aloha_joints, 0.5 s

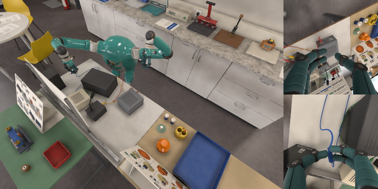R joints 142 84 -82 101 116 -105 -35, 479 -262 1016, -2 0 -100, 6 100 0, 6, tips 0 -15 129, 12 6 131, -12 11 130. L joints 147 108 -56 109 -70 115 79, 399 379 1157, 48 0 -88, 69 62 37, 19, tips 0 19 145, 12 -18 146, -12 -17 146. Torso joints 326. Base. Camera 1229 518 1931, -58 -11 -81, -23 97 3
[2.571, 1.880, -0.984, 1.910, -1.223, 2.002, 1.377, 0.15, 0.000, 0.019, 0.145, 0.012, -0.018, 0.146, -0.012, -0.017, 0.146, 2.486, 1.459, -1.431, 1.754, 2.033, -1.836, -0.618, 0.05, 0.000, -0.015, 0.129, 0.012, 0.006, 0.131, -0.012, 0.011, 0.130, 0.326, 0.000, 0.000, 0.000]

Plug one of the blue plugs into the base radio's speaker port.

[2.570, 1.881, -0.985, 1.912, -1.224, 2.000, 1.377, 0.15, 0.000, 0.019, 0.145, 0.012, -0.017, 0.146, -0.012, -0.018, 0.146, 2.623, 1.464, -1.370, 2.014, 2.272, -1.861, -0.175, 0.00, 0.000, -0.008, 0.126, 0.012, -0.001, 0.128, -0.012, 0.007, 0.128, 0.326, 0.000, 0.000, 0.000]
